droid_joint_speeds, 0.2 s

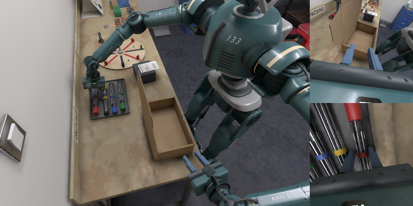R joints 76 36 -104 49 -77 54 -67, 606 -319 24, 16 15 -98, 97 -23 12, 37. L joints 87 82 -111 99 -20 67 -106, 375 274 213, -2 -93 -38, -100 2 1, 34. Torso joints 447. Base. Camera 594 487 849, -25 -59 -77, -91 41 -2

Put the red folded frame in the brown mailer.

[-0.02, -0.03, 0.01, -0.05, 0.01, 0.00, -0.03, 0.67, 0.00, 0.00, 0.00, 0.00, 0.00, 0.00, 0.00, 0.69, 0.000, 0.000, 0.000, 0.00]
